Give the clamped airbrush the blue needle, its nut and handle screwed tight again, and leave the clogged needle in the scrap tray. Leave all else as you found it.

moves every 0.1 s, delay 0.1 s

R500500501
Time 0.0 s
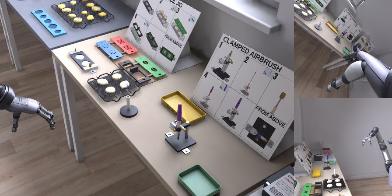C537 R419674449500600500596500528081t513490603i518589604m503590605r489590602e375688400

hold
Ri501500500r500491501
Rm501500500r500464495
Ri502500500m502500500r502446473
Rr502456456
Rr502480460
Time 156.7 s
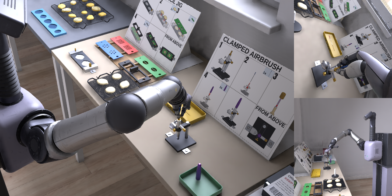C537 R525708501500600500562500578001t511533604i520546605m505547605r491535548e483631422

R499499501501542500500t504515494m500493496e461457559
R500499500501541500500t505516494m500492496r500501499
R500499500501536500500t506516494
R500499500500529499500
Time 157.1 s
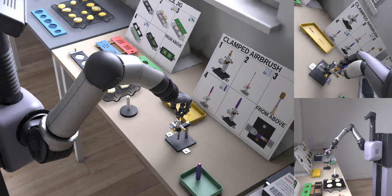C537 R525708501500600500591500541001t509533604i520545605m506548606r491536547e471619441

R499498500500518499500t507516494m499491495
R499498500500509500500t508516494
R500499500
R500499500500501500500t509517494i498494498m499489495
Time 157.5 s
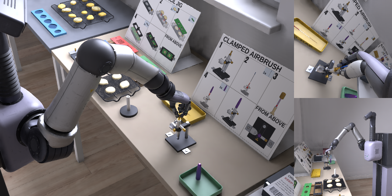C537 R525708502500600500596500526000t509533604i520545605m506548605r492536547e468618446

hold
hold
Rt509516494i498493497m498490495
Rt505508498i499496499m499496498
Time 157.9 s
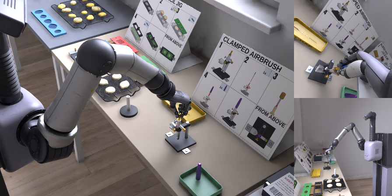C537 R525708501500600500597500526001t509533604i520547606m506546605r492536547e468618446

Rt499500500i500499500m500502501
Rt499499500i500500499m501506502
R499499501t499497499i500502499m501506501
Rt500497499i500503499m501506500
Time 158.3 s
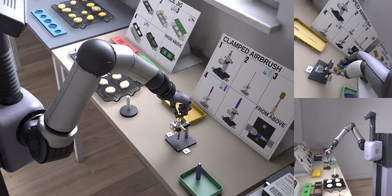C537 R525708501500600500597500526006t508531605i520548605m506549606r492536547e468618446

Rt502491500i500508500m500508500r500499502
Rt503489500i500510500m500508500r500499504
Rt503492500r500499504
Rt502496500i500504500m499503500r500499505
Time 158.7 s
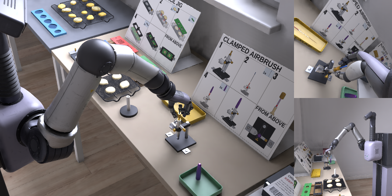C537 R525708501500600500597500526024t511521604i520558605m506558606r492535550e468618446

Ri500501500r500499504
Rr500499504
Rt501500500
R499492501
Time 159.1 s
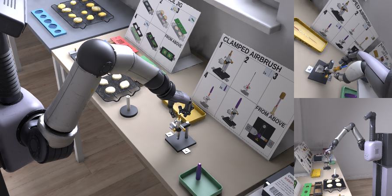C537 R525708501500600500597500526026t512520604i520559605m505559606r492534555e468618446

R499481500
R499468500e499497477
R499460499e498497473
R503465487500506500500e495497475
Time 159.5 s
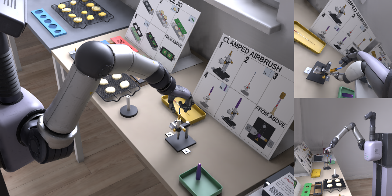C537 R525699501500600500597500526026t513520604i520559605m505559606r492534555e467617440

R510479467500515500500e491496480
R516493450500523500500e489495484
R519501441500527500500e490496488
R520505438499529500500e488494499
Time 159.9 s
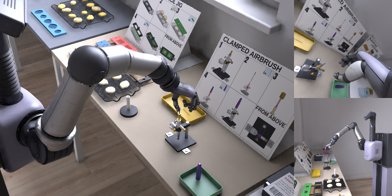C537 R530694487500600501600500504026t513520604i520559605m505559606r492534555e464615433

R519508438499529500500e490495504
R518516442499527500500
R517528447500525500500
R514541458500519500500
